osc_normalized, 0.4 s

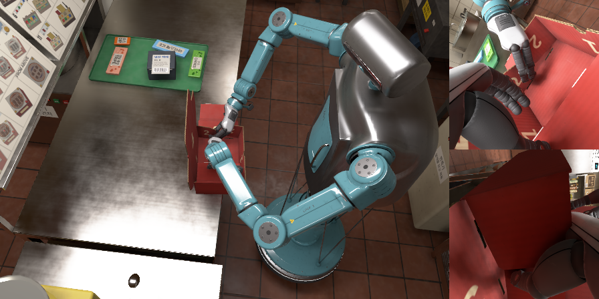R 492 -108 880, 64 21 -74, -10 98 18, 0, tips 14 42 123, 21 54 126, 4 55 125. L 487 42 949, 25 1 -97, -2 100 1, 51, tips 16 -15 125, 21 -81 125, 4 -80 125. Base. Camera 407 751 2115, 2 -54 -84, -99 -11 4

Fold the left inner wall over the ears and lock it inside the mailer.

[-0.001, 0.001, -0.025, -0.003, 0.010, 0.012, 1.00, -0.001, -0.003, -0.001, 0.000, -0.010, -0.005, -0.001, 0.006, 0.001, 0.000, 0.000, 0.000, 0.000, 0.000, 0.000, -0.01, 0.000, 0.000, 0.000, 0.000, 0.000, 0.000, 0.000, 0.000, 0.000, 0.000, 0.000, 0.000]
